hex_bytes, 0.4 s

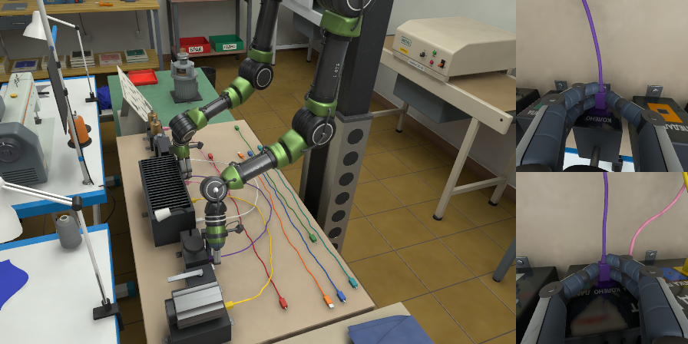R -250 905 1243, 6 99 -12, 43 -13 -90, 8, tips 0 -10 143, 12 13 147, -12 16 147. L -101 920 840, -9 99 10, 25 12 -96, 8, tips 0 12 144, 12 -11 146, -12 -14 147. Base. Camera 1768, 2 58 82, 100 -4 0

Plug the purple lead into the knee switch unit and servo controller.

90581280D800807801FFF8008008008008008008008008009017E87FD801809803FFF8008008008008008008008008008127FF7FD
